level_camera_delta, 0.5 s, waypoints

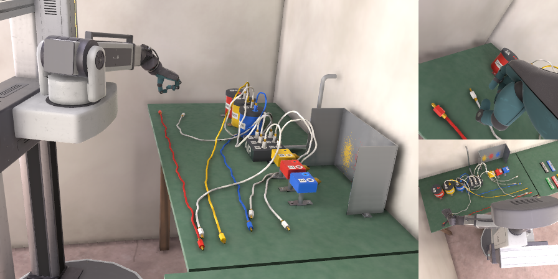R -138 601 1980, 9 98 15, 89 -15 43, 8, tips 18 29 104, 18 67 105, 7 36 87, -8 32 78, -18 32 70. Base. Camera 1518, 2 38 93, 100 -5 0

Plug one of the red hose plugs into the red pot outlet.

R448571514508527537500t500500500i500500500m500500500r500500500l500500500 B500500500
